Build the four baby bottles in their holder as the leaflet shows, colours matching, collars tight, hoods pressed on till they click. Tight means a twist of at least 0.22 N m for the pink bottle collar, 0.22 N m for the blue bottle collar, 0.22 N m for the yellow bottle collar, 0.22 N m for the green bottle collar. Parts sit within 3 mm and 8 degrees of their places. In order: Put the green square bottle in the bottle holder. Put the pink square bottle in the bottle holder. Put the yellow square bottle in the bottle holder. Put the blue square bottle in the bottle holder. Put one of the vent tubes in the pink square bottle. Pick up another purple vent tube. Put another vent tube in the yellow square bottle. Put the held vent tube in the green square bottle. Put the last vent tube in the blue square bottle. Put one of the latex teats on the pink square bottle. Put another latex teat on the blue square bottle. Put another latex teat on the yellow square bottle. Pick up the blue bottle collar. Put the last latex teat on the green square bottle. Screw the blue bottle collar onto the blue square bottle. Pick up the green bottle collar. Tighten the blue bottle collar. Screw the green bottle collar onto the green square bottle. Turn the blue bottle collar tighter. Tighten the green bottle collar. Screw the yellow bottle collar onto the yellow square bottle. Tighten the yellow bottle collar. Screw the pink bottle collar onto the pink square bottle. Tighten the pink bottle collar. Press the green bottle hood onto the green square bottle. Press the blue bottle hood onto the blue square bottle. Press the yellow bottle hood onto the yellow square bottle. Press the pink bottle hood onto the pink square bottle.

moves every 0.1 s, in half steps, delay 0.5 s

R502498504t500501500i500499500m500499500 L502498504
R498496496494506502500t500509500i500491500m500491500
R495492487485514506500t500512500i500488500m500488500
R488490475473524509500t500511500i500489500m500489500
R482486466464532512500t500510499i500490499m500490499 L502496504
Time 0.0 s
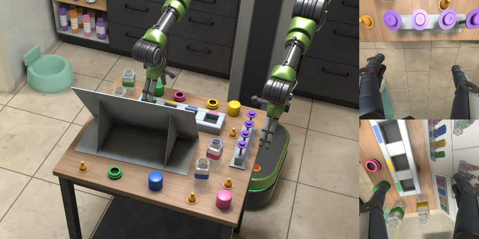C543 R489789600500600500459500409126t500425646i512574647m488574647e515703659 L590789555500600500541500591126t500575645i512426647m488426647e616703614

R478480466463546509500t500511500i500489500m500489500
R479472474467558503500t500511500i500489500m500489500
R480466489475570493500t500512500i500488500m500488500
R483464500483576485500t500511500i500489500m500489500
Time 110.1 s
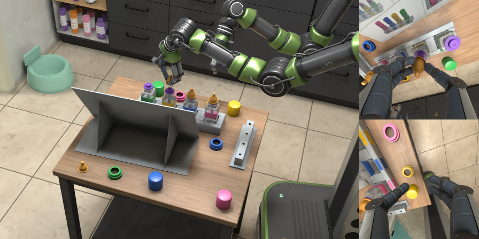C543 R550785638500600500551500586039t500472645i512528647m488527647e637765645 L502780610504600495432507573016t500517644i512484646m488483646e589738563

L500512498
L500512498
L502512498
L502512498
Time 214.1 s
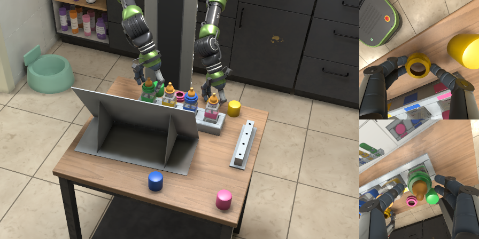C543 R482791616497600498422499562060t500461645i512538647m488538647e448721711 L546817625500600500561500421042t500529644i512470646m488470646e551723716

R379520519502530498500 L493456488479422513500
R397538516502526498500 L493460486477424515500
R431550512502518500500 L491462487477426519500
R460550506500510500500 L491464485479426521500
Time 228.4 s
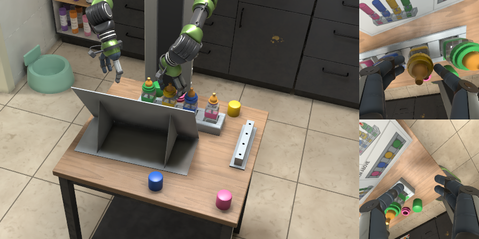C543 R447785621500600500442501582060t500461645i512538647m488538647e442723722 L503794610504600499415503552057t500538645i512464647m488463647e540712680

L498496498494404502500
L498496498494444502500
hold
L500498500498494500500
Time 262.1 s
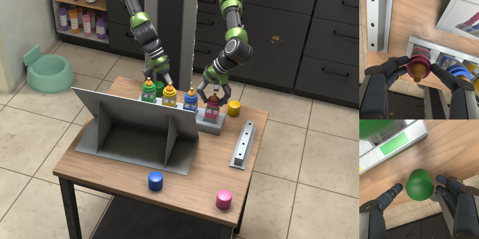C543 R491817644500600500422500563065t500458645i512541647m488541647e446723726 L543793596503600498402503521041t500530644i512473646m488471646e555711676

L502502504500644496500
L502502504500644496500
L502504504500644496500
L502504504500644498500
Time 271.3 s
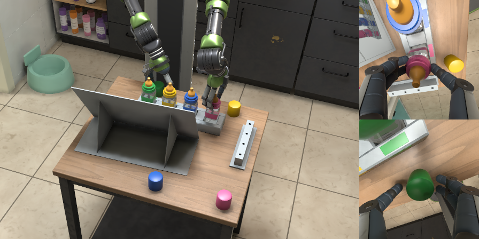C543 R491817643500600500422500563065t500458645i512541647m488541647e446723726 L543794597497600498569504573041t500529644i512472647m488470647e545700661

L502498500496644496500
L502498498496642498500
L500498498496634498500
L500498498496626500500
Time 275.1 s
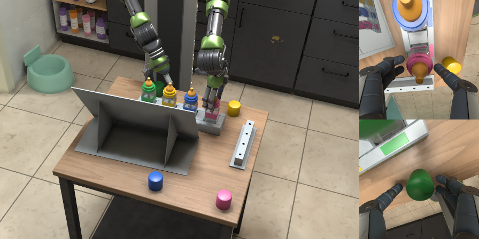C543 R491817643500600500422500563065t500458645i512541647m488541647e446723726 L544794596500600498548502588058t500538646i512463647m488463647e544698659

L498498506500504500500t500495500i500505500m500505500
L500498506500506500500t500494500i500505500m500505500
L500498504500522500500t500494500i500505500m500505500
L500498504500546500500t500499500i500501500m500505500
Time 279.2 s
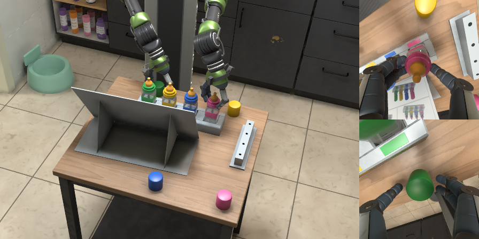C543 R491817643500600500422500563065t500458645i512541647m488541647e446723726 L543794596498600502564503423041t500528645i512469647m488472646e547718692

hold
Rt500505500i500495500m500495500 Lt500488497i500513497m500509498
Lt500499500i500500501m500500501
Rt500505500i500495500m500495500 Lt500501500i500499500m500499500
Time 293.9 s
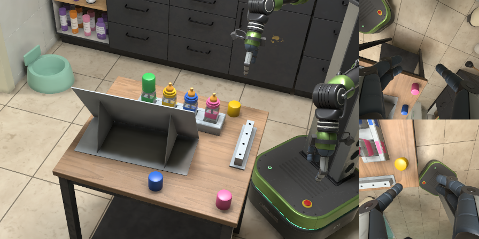C543 R577777631500600500531500595065t500458645i512541646m488540646e648722705 L614775500500600500496500400066t500542645i512459646m488459646e675718581

B505511484
B508520473
B512529462
B515536453
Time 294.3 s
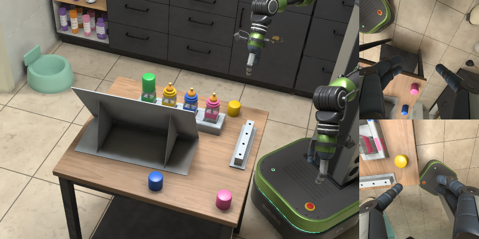C543 R580777630500600500533500594065t500458645i512541646m488540646e652722701 L614775498500600500494500400066t500542645i512459646m488459646e677718576

B518542444
B521547437
B524551430
B525554425
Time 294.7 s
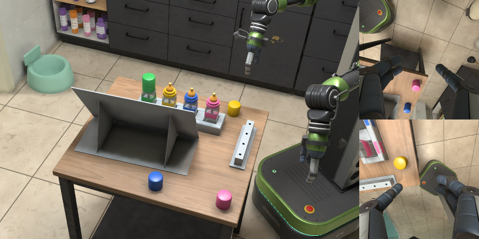C543 R579777631500600500539500592065t500458645i512541646m488540646e655722698 L606775497500600499489499401066t500542645i512459646m488459646e674718572

B526557422
B527558421
B528558420
B527557422
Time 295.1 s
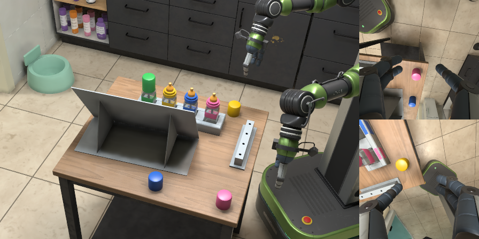C543 R579777628500600500554500584065t500458645i512541646m488540646e665722683 L582775492500600500471500404066t500542645i512459646m488459646e663718556

B526556425
B524552429
B522548434
B519542442
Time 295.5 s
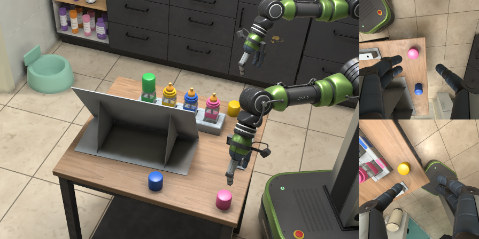C543 R578777627500600500572500569065t500458645i512541646m488540646e674722661 L549775494500600499450500413066t500542645i512459646m488459646e643718538

B516537451
B512530460
B509522470
L504496501 B506514481
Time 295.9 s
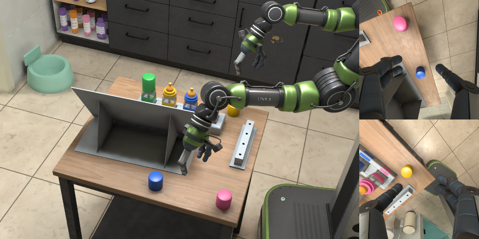C543 R576777626500600500586500551065t500458645i512541646m488540646e677722638 L518775503500600500432500427066t500542645i512459646m488459646e619718524

B503506491
hold
hold
hold
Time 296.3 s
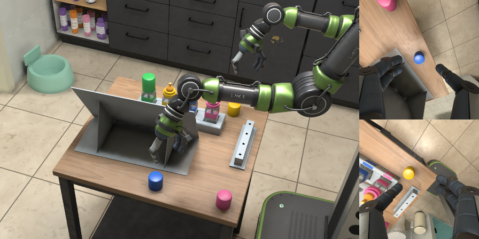C543 R575777626500600500592500539065t500458645i512541646m488540646e677722622 L500775512500600500422500437066t500542645i512459646m488459646e602718519

hold
hold
R484506478500494500500 L486514510500510500500
R470518458500488500500 L475534521500522500500
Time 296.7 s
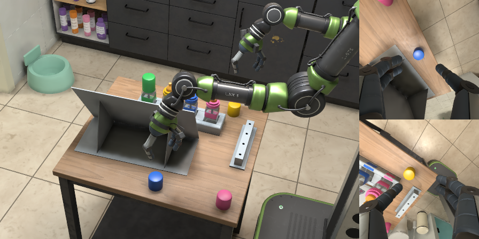C543 R575777627500600500593500537065t500458645i512541646m488540646e677722618 L498775514500600500421500439066t500542645i512459646m488459646e598718518

R461550446500484500500 L470568529500538500500
R459584447500486500500 L476600525500548500500
R468608459500490500500 L486616516502552499500
R480614472 L494616508502548501500
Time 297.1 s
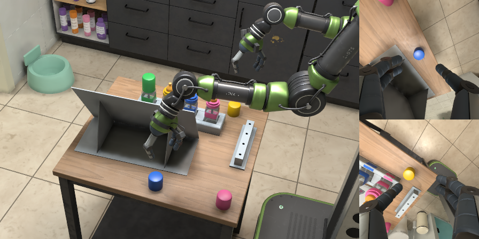C543 R575777627500600500593500537065t500458645i512541646m488540646e677722618 L498775514500600500421500439066t500542645i512459646m488459646e598718518

R494600485 L499596502502536501500
R500578494 L502574501501522502500
R503546497499500502500 L504542501501512502500
R504522501
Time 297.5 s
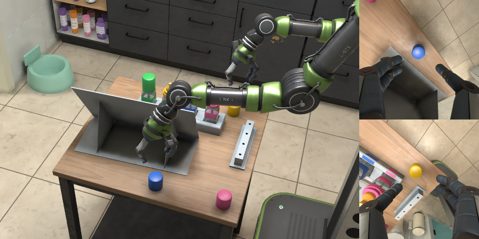C543 R568787618501600501590499544065t500458645i512541646m488540646e670723620 L493788518501600499409500458066t500542645i512459646m488459646e594716519

hold
R502500501
hold
hold
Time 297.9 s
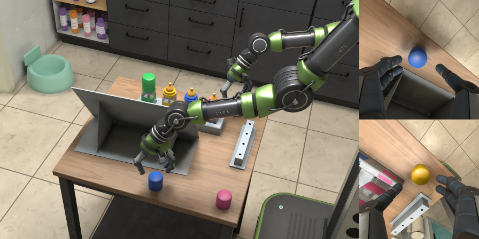C543 R566804615501600501589499546065t500458645i512541646m488540646e665723621 L492804519501600500403501477066t500542645i512459646m488459646e588714518

hold
R503516503 L501516502
R505534505 L499534502
R505550505 L501548502
R503552503 L501550502
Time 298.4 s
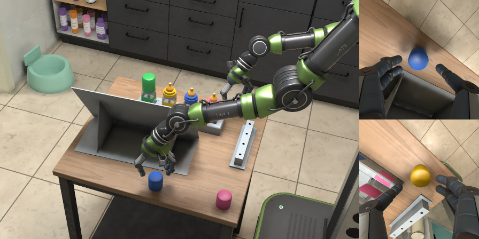C543 R566805615500600500589500546065t500458645i512541646m488540646e664723621 L492806519500600500402500479066t500542645i512459646m488459646e588713518

R501542502 L502540501
R502530501 L502526501
L504512501
L504504501
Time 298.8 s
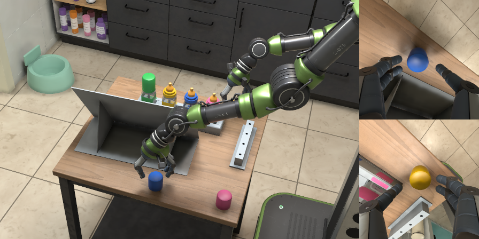C543 R566809616500600500589500546065t500458645i512541646m488540646e663723621 L492809519500600500402500479066t500542645i512459646m488459646e586712518

R502500499
hold
hold
hold
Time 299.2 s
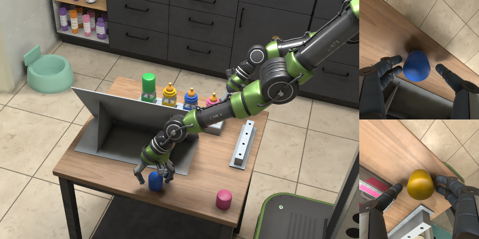C543 R566816616500600500589500546065t500458645i512541646m488540646e660723621 L492816519501600500402501479066t500542645i512459646m488459646e577707519

hold
L504496501
L506494500
hold
hold
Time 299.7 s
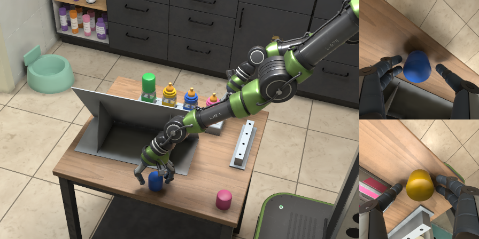C543 R566817616500600500589500546065t500458645i512541646m488540646e660723621 L492817519500600500402500479066t500542645i512459646m488459646e576706519

hold
hold
Lt500495500i500504500m500504500
Li500505500m500505500
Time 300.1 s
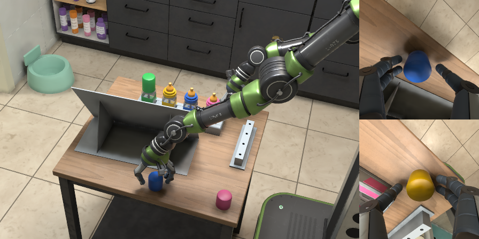C543 R566817616500600500589500546065t500458645i512541646m488540646e660723621 L492817519500600500402500479066t500542645i512459646m488459646e577707519

Lt500495500i500505500m500505500
Lt500495500i500505500m500505500
Lt500495500i500505500m500505500
Lt500495500i500505500m500505500
Lt500496500i500505500m500505500
Lt500496500i500505500m500505500
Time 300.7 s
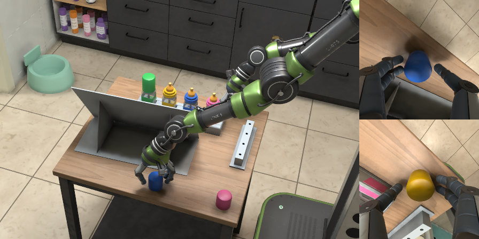C543 R566817616500600500589500546065t500458645i512541646m488540646e660723621 L492817519500600500402500479059t500538645i512462646m488463647e577707519

Lt500501500i500505500m500501500
Lt500497500i500502500m500503500
Lt500487497i500509498m500510498
Lt500477493i500515496m500517496
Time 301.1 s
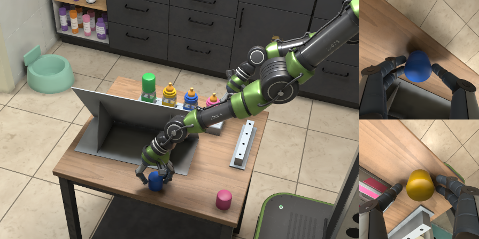C543 R566817616500600500589500546065t500458645i512541646m488540646e660723621 L492817519500600500402500479048t500532645i512468646m488468647e577707519

L502492499t500475492i500518495m500519495
L502466499t500476492i500520495m500521494
L502432499
L505392503
L506364507
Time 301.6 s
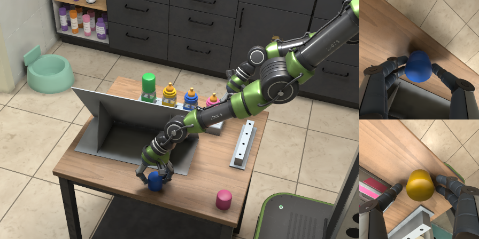C543 R566817616500600500589500546065t500458645i512541646m488540646e660723621 L492817519500600500402500479043t500530645i512471646m488470647e577707519

L509348510500502500500
L508342514
L510342520499504498500
L512344528501506498500
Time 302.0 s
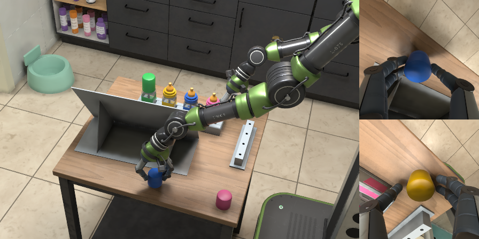C543 R566817616500600500589500546065t500458645i512541646m488540646e660723621 L492810519500600500402500479042t500529644i512471646m488470647e583711518

L514346536501508498500
L519350547501510498500
L525358562499514498500
L530368579499518498500
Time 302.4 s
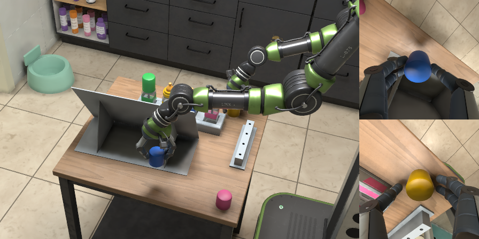C543 R567817616500600500589500546065t500458645i512541646m488540646e660723621 L493784521499600500402499480042t500529644i512471647m488470647e595717518

L537388600499522496500
L543410619499526496500
L549442634499530498500
L551466644501532498500
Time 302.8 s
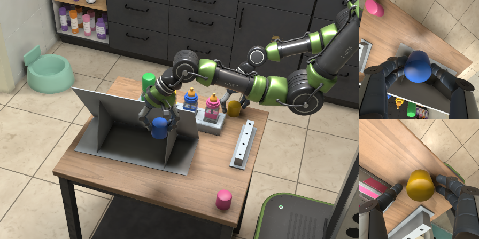C543 R566817616500600500589500546065t500458645i512541646m488540646e660723621 L495758528500600501401500485042t500529644i512471647m488470647e597717519

L554486647501534498500
L555494649501534498500
L557498648501534498500
L554502647502534499500
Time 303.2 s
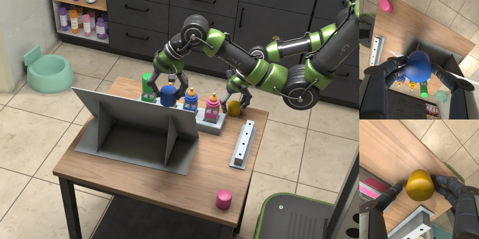C543 R566817616500600500589500546065t500458645i512541646m488540646e660723621 L501740545501600500400501498042t500529644i512471647m488470647e596716524

L553518641502532499500
L550542631502528499500
L541580605501522498500
L531612577500516500500
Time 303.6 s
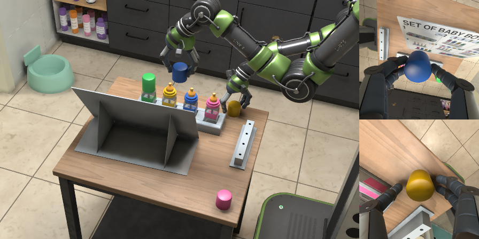C543 R566817616500600500589500546065t500458645i512541646m488540646e660723621 L510737570502600499402502518042t500529644i512471647m488470647e597716531

L519634547500512500500
L513638525
L507620511
L504594501
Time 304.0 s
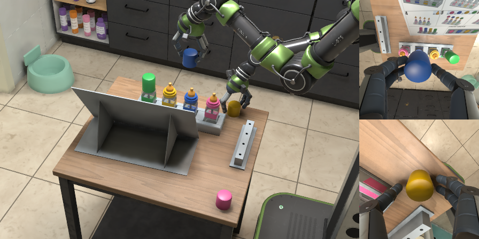C543 R566817616500600500589500546065t500458645i512541646m488540646e660723621 L519742595502600499407503536042t500529644i512471647m488470647e598715539

L501556498
L501526498
hold
hold
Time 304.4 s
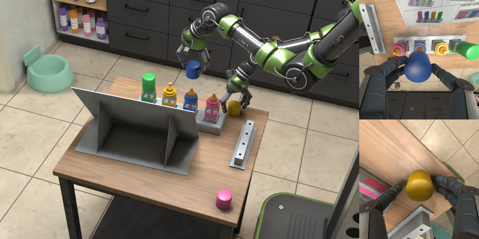C543 R566817616500600500589500546065t500458645i512541646m488540646e660723621 L522764604503600498410504542042t500529644i512471647m488470647e601715540

hold
hold
hold
hold
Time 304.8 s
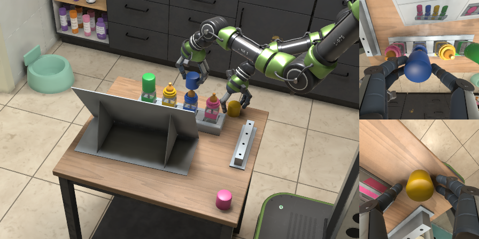C543 R566817616500600500589500546065t500458645i512541646m488540646e660723621 L522773604503600498409503542042t500529644i512471647m488470647e602716540

L501500498
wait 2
L501500498
L501504498
L501510498
L501512498
L501512498501500502500
L501512498
L501514498
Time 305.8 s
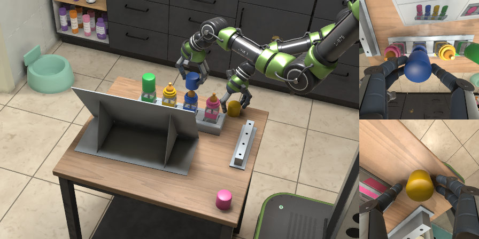C543 R566817616500600500589500546065t500458645i512541646m488540646e660723621 L522774604502600499409503542042t500529644i512471647m488470647e602716540

L501514498501500502500
L501512498
L501512498
L502512499
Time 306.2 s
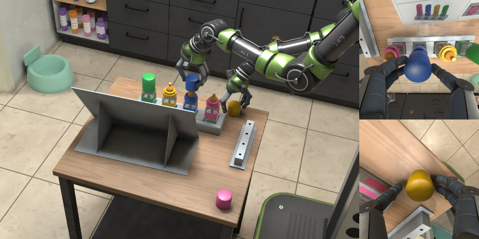C543 R566817616500600500589500546065t500458645i512541646m488540646e660723621 L522776603502600499409503542042t500529644i512471647m488470647e602716540

L502514499
L502512499
L502512499t500478493i500520494
L501512498
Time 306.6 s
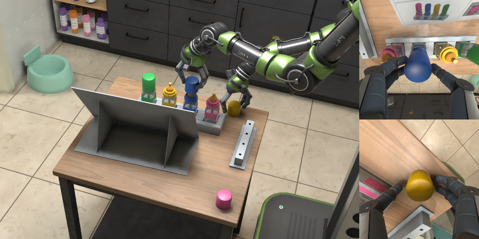C543 R566817616500600500589500546065t500458645i512541646m488540646e660723621 L522778603501600499409502542042t500529644i512471647m488470647e602716539

L501512498
L501512498
L502514499
L502514499
